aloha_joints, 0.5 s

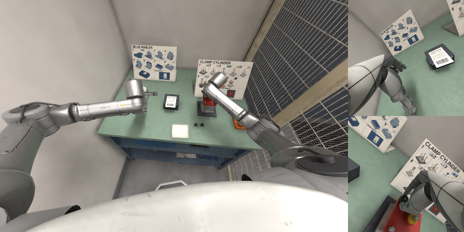R joints 30 37 -30 87 20 -70 46, 726 -343 138, 0 0 -100, 98 -21 0, 12, tips 15 31 134, 16 71 135, 7 47 77, -11 44 68. L joints 59 42 -77 112 29 -79 88, 643 82 208, 0 0 -100, -100 0 0, 104, tips 9 10 133, 25 -112 135, 6 -113 135, -11 -113 131. Torso joints 867. Base. Camera 129 -12 755, 57 -9 -82, -16 -99 0
[1.029, 0.725, -1.336, 1.947, 0.499, -1.379, 1.533, 1.00, 0.009, 0.010, 0.133, 0.025, -0.112, 0.135, 0.006, -0.113, 0.135, -0.011, -0.113, 0.131, 0.529, 0.637, -0.523, 1.525, 0.354, -1.213, 0.806, 0.12, 0.015, 0.031, 0.134, 0.016, 0.071, 0.135, 0.007, 0.047, 0.077, -0.011, 0.044, 0.068, 0.867, 0.000, 0.000, 0.000]

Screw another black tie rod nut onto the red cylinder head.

[1.029, 0.725, -1.336, 1.949, 0.498, -1.381, 1.534, 1.00, 0.009, 0.010, 0.133, 0.025, -0.112, 0.135, 0.006, -0.113, 0.135, -0.011, -0.113, 0.131, 0.539, 0.673, -0.498, 1.595, 0.405, -1.267, 0.779, 0.15, 0.015, 0.028, 0.134, 0.016, 0.073, 0.135, 0.007, 0.047, 0.079, -0.011, 0.044, 0.070, 0.867, 0.000, 0.000, 0.000]
